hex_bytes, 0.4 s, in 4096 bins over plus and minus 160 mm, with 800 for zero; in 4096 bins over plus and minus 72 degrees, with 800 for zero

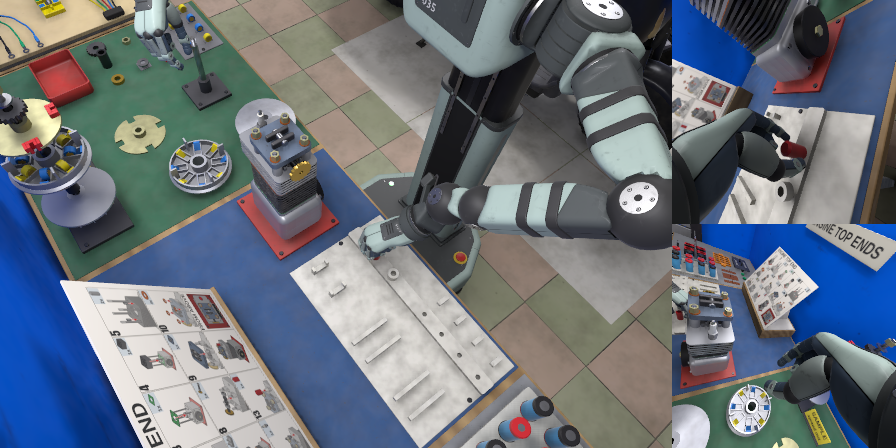R -237 577 635, 33 94 -8, -23 0 -97, 14, tips 12 21 104, 13 58 105, 5 37 62, -9 34 55. L 114 843 410, 0 100 0, 99 0 13, 18, tips 13 -18 104, 13 -61 106, 5 -37 63, -8 -34 55. Base. Camera 880, 3 88 48, 100 -4 0

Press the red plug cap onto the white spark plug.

800800800800800800D4D800800800800800800800800800800800800800800800800800800E197FF7B880080184E800800800800800800800800800800
